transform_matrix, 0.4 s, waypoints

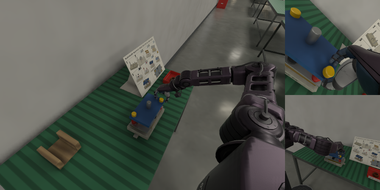R 344 -461 930, 0 0 -100, 100 -6 0, 42, tips 12 12 104, 20 66 105, 6 66 106, -8 34 55, -18 33 50. Base. Camera 226 103 1493, 28 -67 -69, -90 -43 5
matrix: 0.057 0.998 -0.002 0.344 0.998 -0.057 0.000 -0.461 0.000 -0.002 -1.000 0.930; gripper: 0.042; thumb: 0.012 0.012 0.104; index: 0.020 0.066 0.105; middle: 0.006 0.066 0.106; ring: -0.008 0.034 0.055; little: -0.018 0.033 0.050
base: 0.000 0.000 0.000

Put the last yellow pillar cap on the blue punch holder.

matrix: 0.057 0.998 -0.004 0.328 0.998 -0.057 -0.001 -0.449 -0.001 -0.004 -1.000 0.976; gripper: 0.059; thumb: 0.012 0.003 0.104; index: 0.020 0.076 0.105; middle: 0.006 0.075 0.106
